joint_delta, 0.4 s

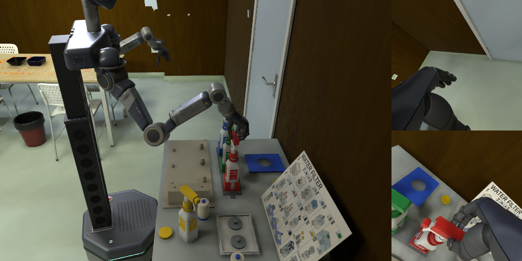R joints 48 52 -29 77 29 -92 -2, 557 -436 281, -11 2 -99, 98 -19 -11, 18, tips 15 30 124, 24 63 125, 5 63 124, -10 42 56, -22 41 51. L joints 94 65 -70 107 46 -86 37, 412 499 313, 0 0 -100, -79 -62 0, 96, tips 15 12 123, 21 -106 124, 4 -106 125, -13 -107 122, -28 -104 102. Torso joints 667. Base. Camera 104 -1419 986, 23 82 -53, 96 -27 0

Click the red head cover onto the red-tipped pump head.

R501490498497495514497485t503528489i498484494m500487494r500500500l501500501 B500500500
